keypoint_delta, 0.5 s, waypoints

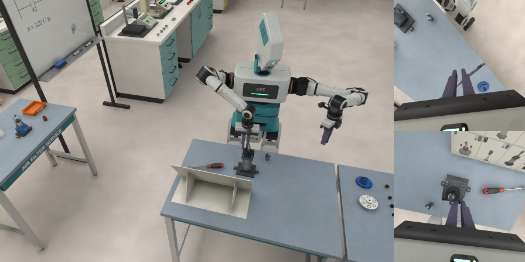R 250 1184 1214, 0 100 0, -98 0 20, 10. L 668 1091 1152, 0 100 -1, 77 0 64, 14. Base. Camera 1348, -2 65 76, 100 3 0

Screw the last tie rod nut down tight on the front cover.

R500500500514500497485500503 L500500500 B500500500
